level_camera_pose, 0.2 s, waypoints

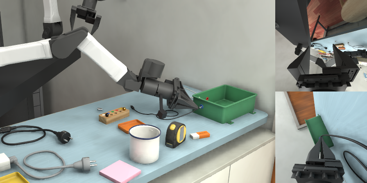R 211 475 1175, 96 28 8, -29 89 36, 1. L -235 298 1527, -19 77 -60, 96 28 6, 75. Camera 514, 1 34 94, 100 -2 0
R553619544596528508471589536001 L441575632481577440596528506075

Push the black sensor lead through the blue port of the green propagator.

R554619546596526509472589536000
